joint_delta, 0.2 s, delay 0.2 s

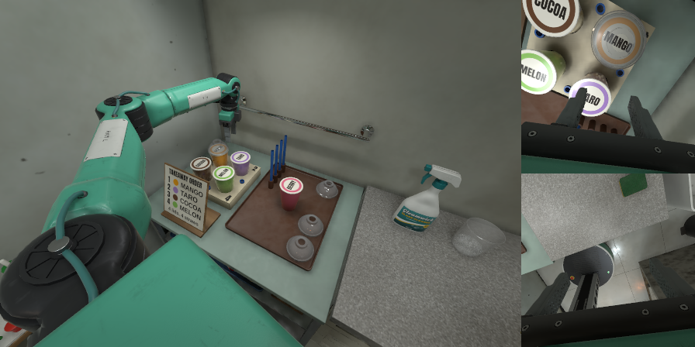R joints -23 133 35 112 -51 81 -140, 489 -307 450, 0 0 -100, 0 -100 0, 110. L joints 88 65 -91 62 -91 88 -66, 625 647 216, -3 3 -100, 90 45 -1, 57. Torso joints 743. Base. Head 40 42. Camera 119 55 691, 57 48 -67, 64 -77 0

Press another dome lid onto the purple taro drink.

R500500500501500499500500 L529451481557491513434505 B500500500
